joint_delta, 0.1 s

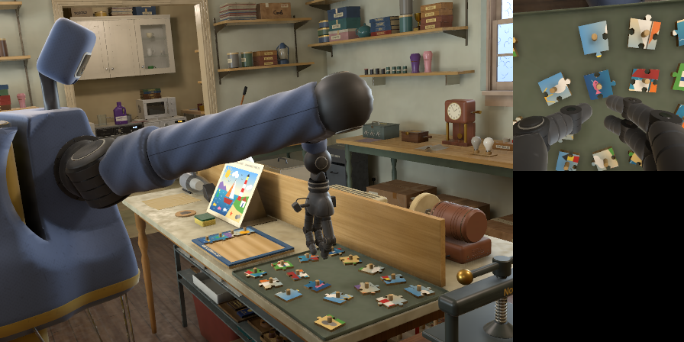R joints 116 56 -120 120 -75 9 81, 648 -344 120, 0 2 -100, 32 95 2, 17, tips 0 -20 177, 15 19 178, -15 19 178. Torso joints 640. Base. Camera -372 -1386 656, 60 78 -20, 78 -62 -8

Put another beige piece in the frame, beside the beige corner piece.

R500550481499491478511499t500499500i500500500m500500500 B500500500
